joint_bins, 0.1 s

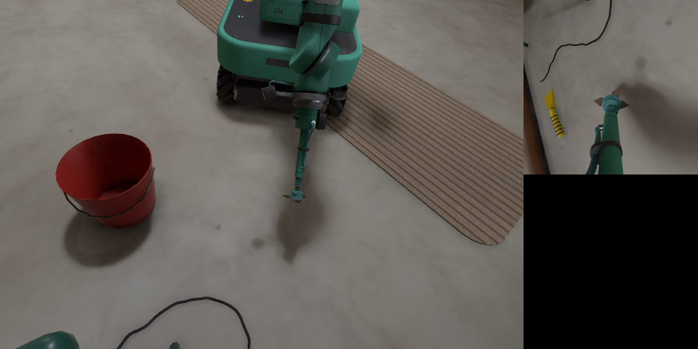R joints -3 33 42 80 0 -14 -107, 753 43 162, 60 5 -80, -70 -45 -56, 0. Torso joints 5. Camera 1112 -60 685, -62 3 -78, -9 99 10

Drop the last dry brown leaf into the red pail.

134 122 133 133 132 113 133 0 128
